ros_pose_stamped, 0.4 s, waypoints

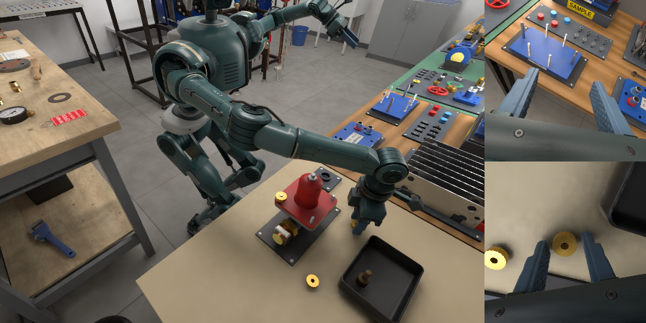R 622 -305 799, 1 1 -100, 17 -98 -1, 38. L 464 381 1047, 84 0 -55, 0 -100 -1, 60. Base. Camera 503 -777 1354, -31 67 -67, 90 43 1
right_pose: {position: {x: 0.6220, y: -0.3053, z: 0.7989}, orientation: {x: -0.996, y: -0.087, z: -0.004, w: 0.003}}
right_gripper: {position: 0.0382}
left_pose: {position: {x: 0.4642, y: 0.3814, z: 1.0470}, orientation: {x: -0.880, y: 0.001, z: -0.475, w: 0.003}}
left_gripper: {position: 0.0602}
base: {forward: 0.0000, left: 0.0000, turn_left: 0.000}

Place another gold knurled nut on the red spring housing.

right_pose: {position: {x: 0.6220, y: -0.3050, z: 0.7990}, orientation: {x: -0.996, y: -0.087, z: -0.004, w: 0.003}}
right_gripper: {position: 0.0002}
left_pose: {position: {x: 0.4642, y: 0.3814, z: 1.0469}, orientation: {x: -0.880, y: 0.001, z: -0.475, w: 0.003}}
base: {forward: 0.0000, left: 0.0001, turn_left: 0.000}
